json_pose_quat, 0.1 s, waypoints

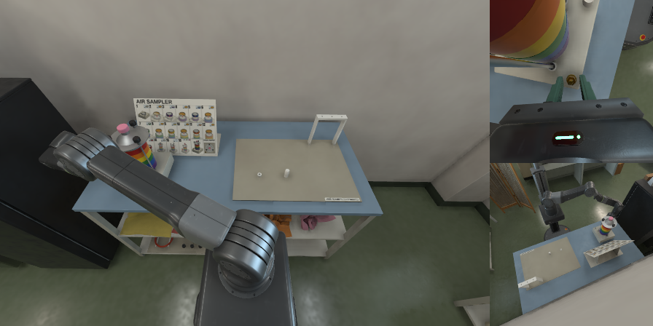R 443 586 857, 9 -33 -94, -97 -26 0, 32. Base. Head 1 49. Camera -91 5 1571, 65 1 -76, 2 -100 0
{"arm": {"position": [0.443, 0.586, 0.857], "rotation": [0.108, 0.782, -0.598, 0.137], "gripper": 0.032}, "base": [0.000, 0.000, 0.000], "head": [0.018, 0.859]}

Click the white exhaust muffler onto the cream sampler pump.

{"arm": {"position": [0.443, 0.587, 0.857], "rotation": [0.104, 0.783, -0.598, 0.135]}, "base": [0.000, -0.001, 0.000], "head": [0.016, 0.859]}
